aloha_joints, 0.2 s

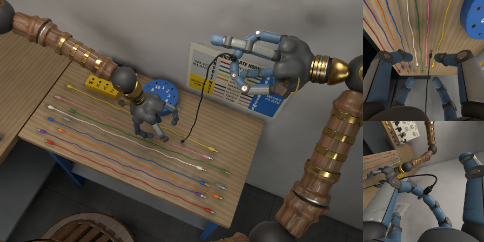R joints 46 70 -42 82 129 -101 13, 681 -223 652, -21 92 -34, 85 34 40, 7, tips 0 -14 162, 116 0 176, 0 12 161, -124 0 174. L joints 34 80 -111 108 72 -46 -43, 621 -50 153, 10 -44 -89, 55 77 -32, 80, tips 0 50 179, 49 0 179, 0 -50 179, -50 0 179. Torso joints 511. Base. Camera 214 -379 1243, 39 23 -89, 59 -81 5
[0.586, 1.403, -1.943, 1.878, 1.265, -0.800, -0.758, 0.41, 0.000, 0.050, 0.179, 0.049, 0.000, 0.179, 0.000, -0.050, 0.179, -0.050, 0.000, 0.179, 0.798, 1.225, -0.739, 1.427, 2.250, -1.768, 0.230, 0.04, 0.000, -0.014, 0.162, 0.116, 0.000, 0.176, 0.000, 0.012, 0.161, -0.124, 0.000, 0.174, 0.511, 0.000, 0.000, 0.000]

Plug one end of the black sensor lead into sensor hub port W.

[0.586, 1.403, -1.943, 1.878, 1.265, -0.800, -0.758, 0.41, 0.000, 0.050, 0.179, 0.050, 0.000, 0.179, 0.000, -0.049, 0.179, -0.049, 0.000, 0.179, 0.798, 1.225, -0.739, 1.427, 2.250, -1.768, 0.230, 0.00, 0.000, -0.006, 0.155, 0.116, 0.000, 0.176, 0.000, 0.001, 0.152, -0.130, 0.000, 0.171, 0.511, 0.000, 0.000, 0.000]
